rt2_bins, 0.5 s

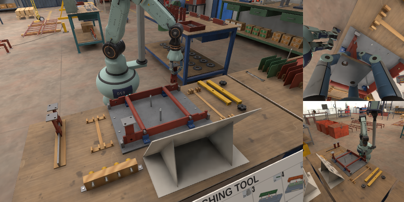R 271 306 160, 0 0 -100, 100 1 0, 3, tips 0 -16 145, 8 2 143, -3 2 144. Base. Camera 1174 -179 676, -77 27 -58, 36 93 -4

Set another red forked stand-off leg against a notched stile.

0 129 125 121 129 132 124 242 128 128 128 128 128 128 127 128 128 128 128 128
